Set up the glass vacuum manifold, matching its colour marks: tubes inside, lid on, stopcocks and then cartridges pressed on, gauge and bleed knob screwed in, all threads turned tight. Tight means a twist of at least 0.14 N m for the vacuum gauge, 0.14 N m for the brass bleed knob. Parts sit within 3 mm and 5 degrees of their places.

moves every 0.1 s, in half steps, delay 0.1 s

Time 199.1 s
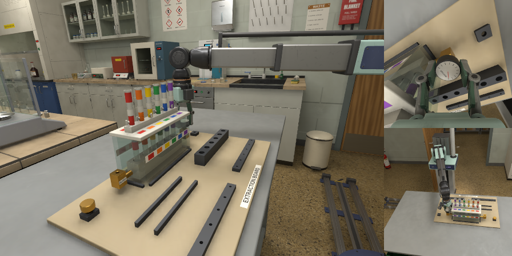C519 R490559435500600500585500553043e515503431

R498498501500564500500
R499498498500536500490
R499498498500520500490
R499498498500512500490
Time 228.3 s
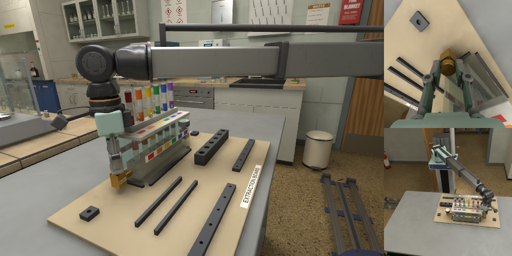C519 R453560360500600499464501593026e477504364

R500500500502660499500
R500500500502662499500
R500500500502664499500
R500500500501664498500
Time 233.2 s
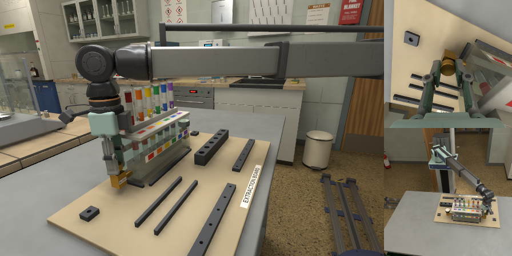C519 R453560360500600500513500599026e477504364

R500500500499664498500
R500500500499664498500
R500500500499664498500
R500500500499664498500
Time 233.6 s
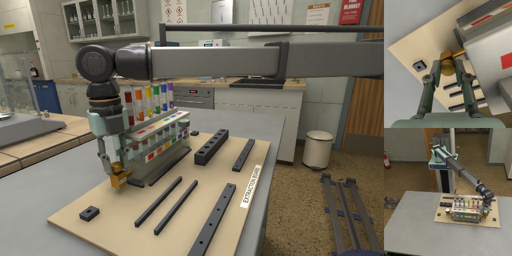C519 R453560360500600500584500554026e477504364

R500500500499664498500
R500500500501664498500
R500500500501662498500
R500500500501650498500
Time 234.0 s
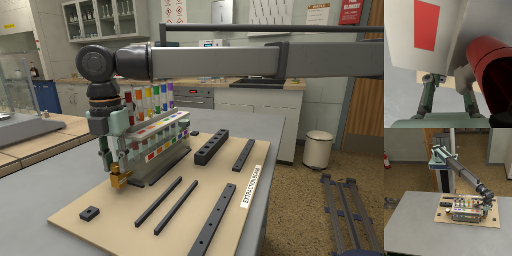C519 R453560360500600500595500470026e477504364

R500500500499632498500
R500500500500600500500
R500498500500568500500
hold
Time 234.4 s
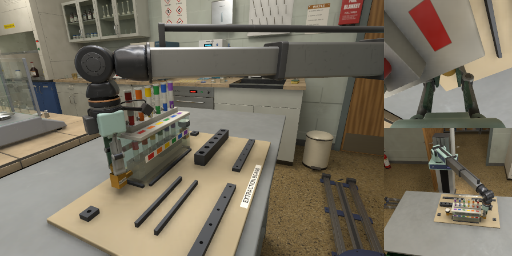C519 R453560359501600500557499418027e477504364

R500498500500520500500
hold
hold
hold
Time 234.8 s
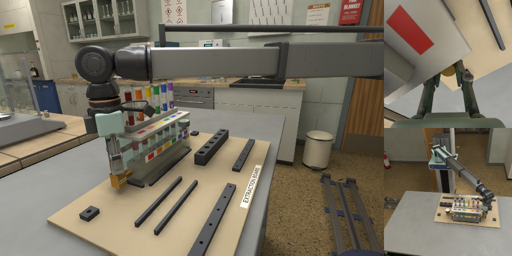C519 R453560360501600500548499412026e477504364

hold
R500498500500512500500
R500498500500522500500
R500498500500526500500
R500498500500524500500
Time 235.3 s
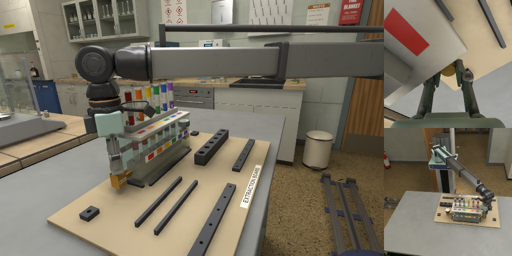C519 R453560360501600500542500409026e477504364

R500498500500518500500
R500498500500510500500
hold
hold
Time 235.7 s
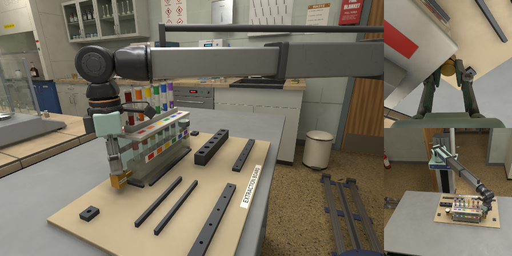C519 R453560360500600500534500406026e477504364

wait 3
R500496500
hold
hold
R500496500500502500510
R500496500500502500507
hold
hold
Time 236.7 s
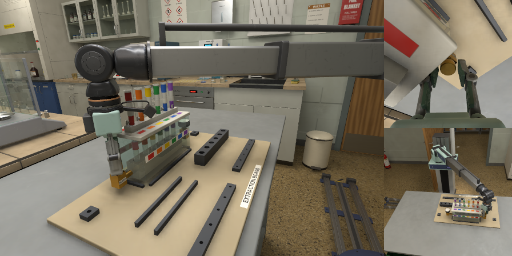C519 R453560360500600500534500406036e477503364

hold
R502500499
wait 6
R500502500
hold
hold
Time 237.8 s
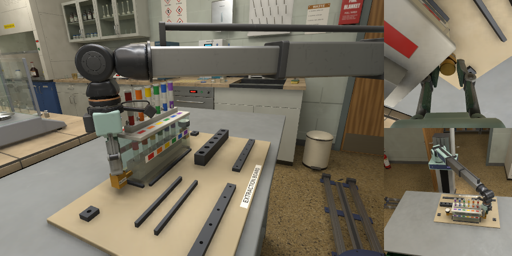C519 R453560359500600500533500406033e477503364

R498484501
R499462498
R510432489500498500500
R525408479500498500537
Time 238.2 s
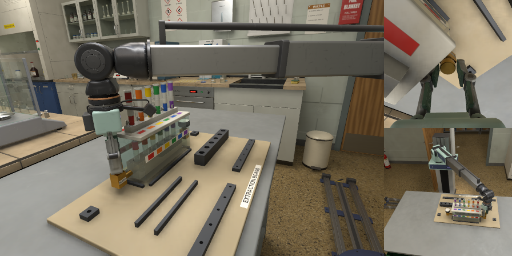C519 R453558359500600500533500406033e477502364

R548390461500496500500
R568380445500494500500
R585382430500490500500
R592386424500488500500
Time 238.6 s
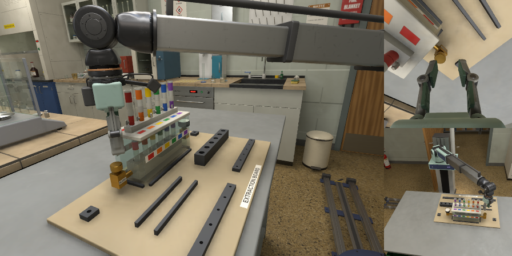C519 R458543355500600500535500406048e483488359

R590396425500488500500
R582410433500490500500
R565432448499492498500
R546456463499494498500
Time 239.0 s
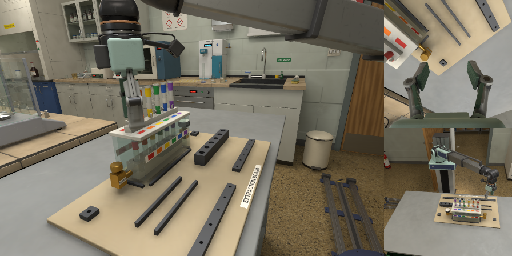C519 R472526343500600500541500409070e496473349

R527478478
R513490488
hold
hold
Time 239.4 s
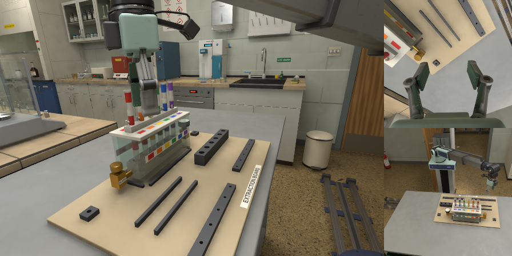C519 R478520338501600500543500410070e502468345

hold
hold
hold
hold
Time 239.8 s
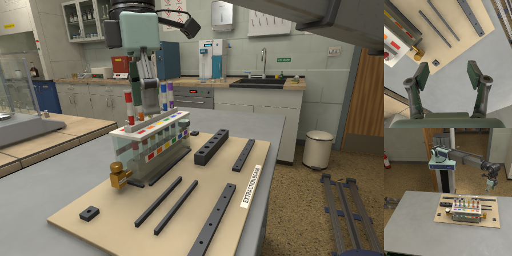C519 R479520338501600500543500410070e502468345

hold
hold
hold
hold
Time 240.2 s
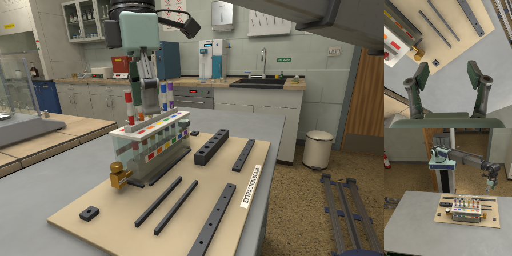C519 R478520338501600500543499410070e502468345

done
